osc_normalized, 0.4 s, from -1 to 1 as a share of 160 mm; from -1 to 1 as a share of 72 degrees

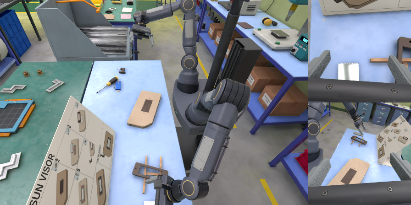R 383 -154 343, -5 96 -27, 95 13 28, 110. L 400 584 61, 68 -14 -72, -21 -98 0, 106. Camera 415 802 787, -9 -71 -70, -100 9 4

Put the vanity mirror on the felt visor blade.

[-0.001, 0.000, 0.001, 0.000, 0.000, 0.000, -1.00, -0.267, 0.110, 0.094, 0.000, 0.009, 0.054, -0.20]
